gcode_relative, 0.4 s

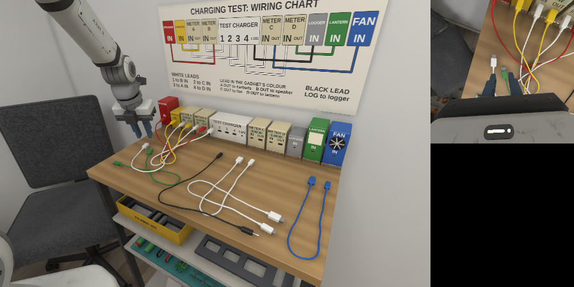R 578 -153 73, 25 -8 -97, -30 -95 0, 27. Base. Camera -108 -260 398, 85 -16 -50, -21 -98 -5

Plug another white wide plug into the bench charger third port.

G91 G1 X32.1 Y10.2 Z-5.8 A0.2 B0.2 C-5.6 S29.8
